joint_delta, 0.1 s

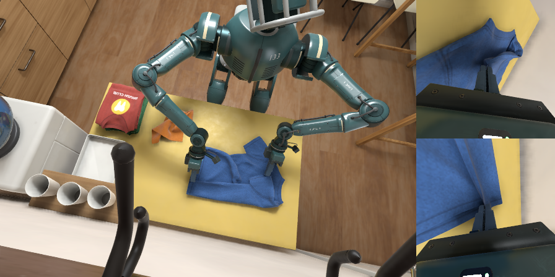R joints 95 36 -113 100 -132 56 -6, 590 -152 790, 65 3 -76, 76 -2 65, 2. L joints 105 43 -126 124 33 -61 16, 498 165 797, 70 -4 -71, 71 4 70, 2. Torso joints 261. Base. Camera 750 -115 1796, -33 -1 -94, -20 98 6

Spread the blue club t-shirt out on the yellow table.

R497500499501496500503502 L488500498503485495509499 B500500500
